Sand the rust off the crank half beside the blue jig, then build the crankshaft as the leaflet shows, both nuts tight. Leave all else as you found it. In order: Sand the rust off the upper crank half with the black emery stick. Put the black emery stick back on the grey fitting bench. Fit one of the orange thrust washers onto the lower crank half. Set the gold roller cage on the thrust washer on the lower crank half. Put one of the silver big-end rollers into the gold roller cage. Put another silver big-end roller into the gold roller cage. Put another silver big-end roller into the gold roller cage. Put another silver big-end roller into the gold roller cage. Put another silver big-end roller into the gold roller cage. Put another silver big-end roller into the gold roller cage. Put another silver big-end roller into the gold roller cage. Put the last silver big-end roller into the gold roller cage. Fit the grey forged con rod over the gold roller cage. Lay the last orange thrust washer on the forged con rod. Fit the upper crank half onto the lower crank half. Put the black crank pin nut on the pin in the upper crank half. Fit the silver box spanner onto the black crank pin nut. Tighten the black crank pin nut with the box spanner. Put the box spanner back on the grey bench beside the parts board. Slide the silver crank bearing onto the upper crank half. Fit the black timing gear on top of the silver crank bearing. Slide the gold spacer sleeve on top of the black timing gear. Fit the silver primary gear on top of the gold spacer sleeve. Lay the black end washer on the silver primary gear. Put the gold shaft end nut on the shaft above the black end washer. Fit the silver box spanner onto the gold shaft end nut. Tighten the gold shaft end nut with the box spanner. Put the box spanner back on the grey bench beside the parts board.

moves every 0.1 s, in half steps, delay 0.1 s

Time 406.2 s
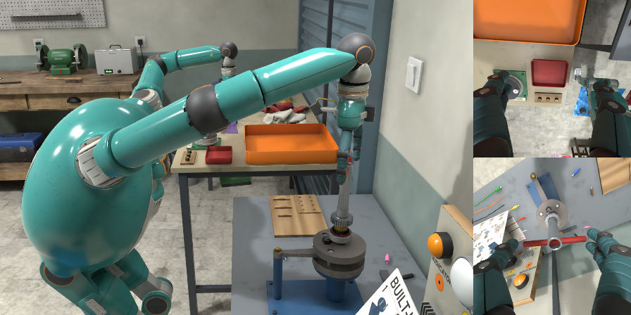C523 R557594454500600500540500592108t500437645i512562647m488563647e487560444 L489622660501600500502500400126t500575645i512426647m488426647e416579669

R500498500500512500500
hold
hold
R506502500500492500500
R508504503500486500500
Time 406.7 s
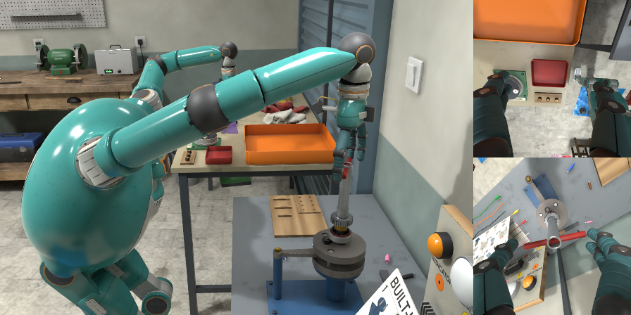C523 R557594454500600500549500587108t500437645i512562647m488563647e487559444 L489622660501600500502500400126t500575645i512426647m488426647e416579669

R506504502500490500500
hold
hold
hold
Rt500508500i500492500m500492500
Rt500512500i500489500m500488500
